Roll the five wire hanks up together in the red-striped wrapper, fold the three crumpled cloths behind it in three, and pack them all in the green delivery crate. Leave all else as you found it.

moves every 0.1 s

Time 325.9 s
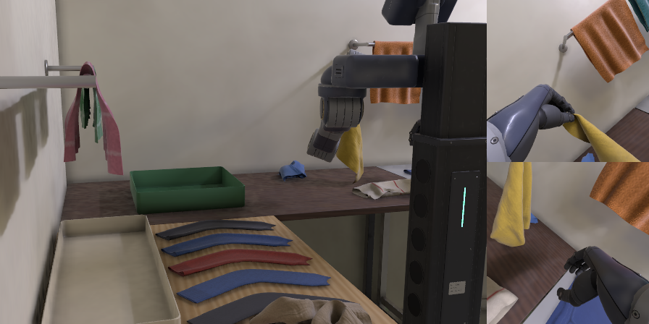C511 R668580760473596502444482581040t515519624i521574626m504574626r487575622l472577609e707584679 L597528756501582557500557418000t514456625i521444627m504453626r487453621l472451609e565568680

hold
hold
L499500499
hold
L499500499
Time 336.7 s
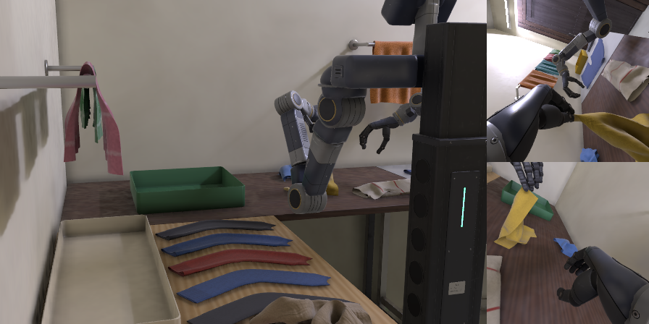C511 R621582751472596500407473527040t515519624i521574626m504574626r487575622l472577609e691583691 L571563708517573566412541477000t514456625i521444627m504453626r487453621l472451609e548601639

R492500494504495499500 L509519481501500500500
R493500495504496499500 L509519481501500500500
R494500496503497499500 L509518482501499499500
R495500496503498499500 L509516484
R496500497502498499500 L507514486
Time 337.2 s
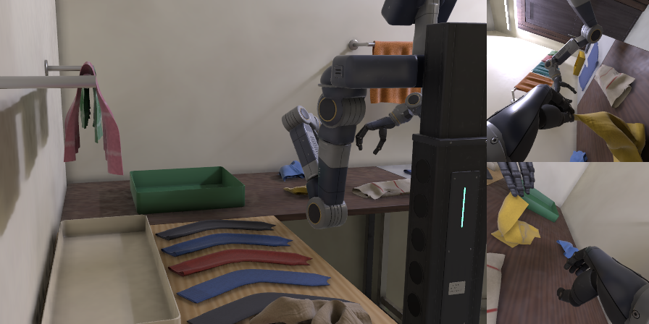C511 R618583749474596504406473519040t515519624i521574626m504574626r487575622l472577609e690583692 L576572700517572568412542477000t514456625i521444627m504453626r487453621l472451609e560607622

R497500497501498499500 L505510489
L502507493
R499499499501499500500 L501503496
hold
hold
hold
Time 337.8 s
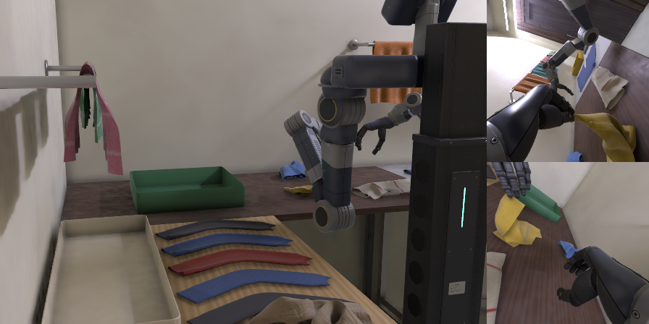C511 R617583749474597505405474517040t515519624i521574626m504574626r487575622l472577609e690583692 L577575697517572568412542477000t514456625i521444627m504453626r487453621l472451609e564607616

hold
hold
L500500500
R501500499
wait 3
L501497498
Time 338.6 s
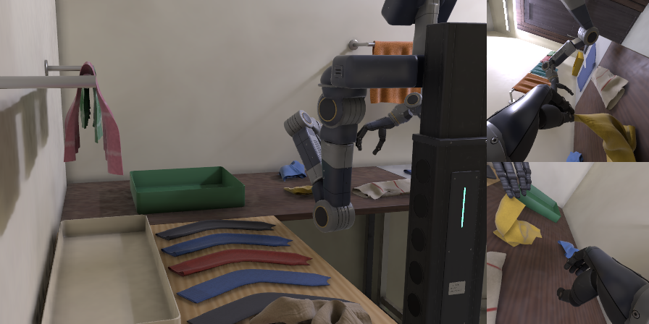C511 R617583749474596505405474517040t515519624i521574626m504574626r487575622l472577609e690583692 L577575697517572568412542477000t514456625i521444627m504453626r487453621l472451609e564607616

L501495498501500500500
L501492498
L501489498502499500500
L502486497502499500500
L503484497502500501500
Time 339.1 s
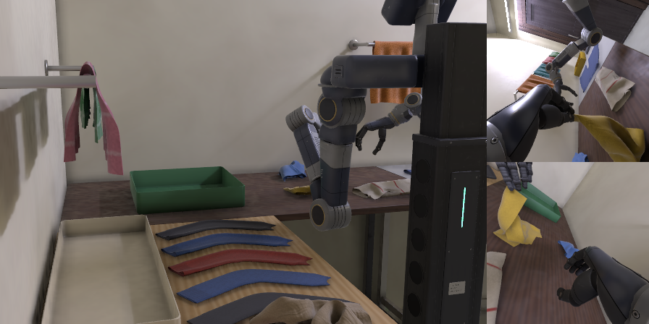C511 R617583749474597505405474517040t515519624i521574626m504574626r487575622l472577609e690583692 L578570696516570570412542477000t514456625i521444627m504453626r487453621l472451609e562607619

L503482497503500501500
L503482496503499500500
L503482496503499500500
L502482496503500501500
L502482497503500501500
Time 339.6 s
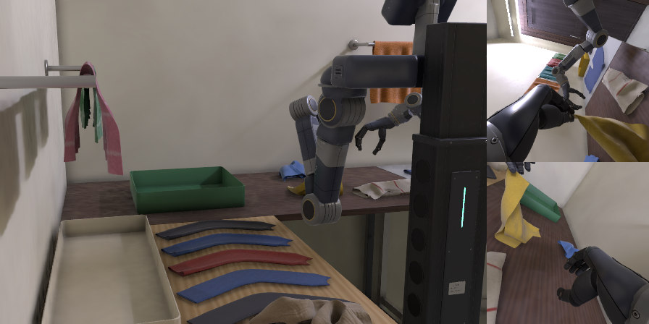C511 R617583749474596505405474517040t515519624i521574626m504574626r487575622l472577609e690583692 L579560695514566573412542479000t514456625i521444627m504453626r487453621l472451609e557606627

L502483497
L503485497502500500500
L502487497502500500500
L501491497
L501494498501500500500
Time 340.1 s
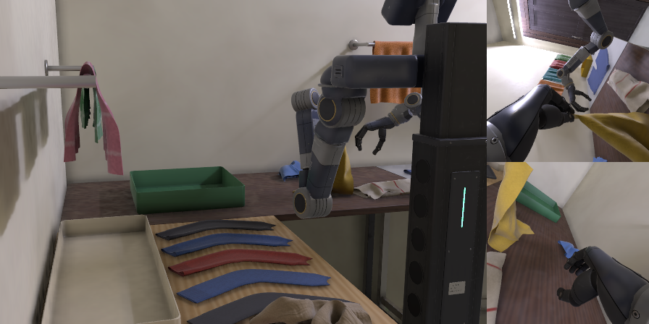C511 R617583749474597505405474517040t515519624i521574626m504574626r487575622l472577609e690583692 L581553694514565575412542480000t514456625i521444627m504453626r487453621l472451609e551603634

hold
hold
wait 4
R499499497499501500500 L499499499
R499500495498502500500 L498498499
R499500493496504501500e503502497 L497498499
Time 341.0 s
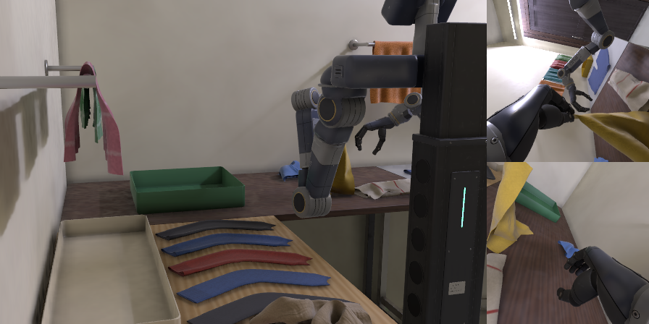C511 R617583748474597504405474518040t515519624i521574626m504574626r487575622l472577609e690583692 L581553694514564575412542480000t514456625i521444627m504453626r487453621l472451609e551603635

R498500491494506502500 L497498500
R497501489493507503500 L496497500
R497501487492508503500 L495497500
R498501486491508503500 L493497500
R498501486491508503500 L492496500
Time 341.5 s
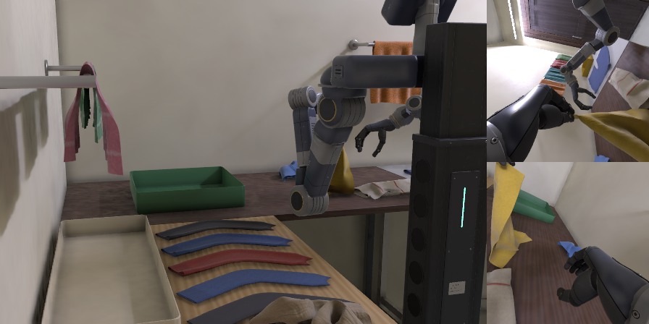C511 R615583743470595495409473533040t515519624i521574626m504574626r487575622l472577609e690587687 L578552694514564575412542480000t514456625i521444627m504453626r487453621l472451609e549602637

R497502486491508503500 L492495500
R497502486491508503500 L491495500
R497501486491508504500 L491495500
R497501486491509504500 L491495500
R497502486491509503500 L491495500
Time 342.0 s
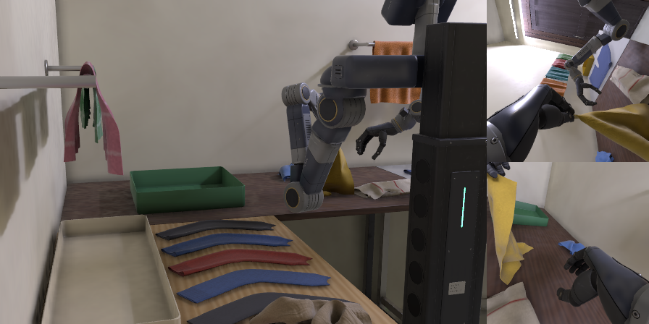C511 R613585734461591483419475553040t515519624i521574626m504574626r487575622l472577609e689593680 L573549695514564575412542480000t514456625i521444627m504453626r487453621l472451609e545600640

R497502486491508503500 L491495500
R497502486491508503500 L491495500
R498501486491508503500 L491495501
R498501485491508503500 L492495501
R497502485491508503500 L493496500
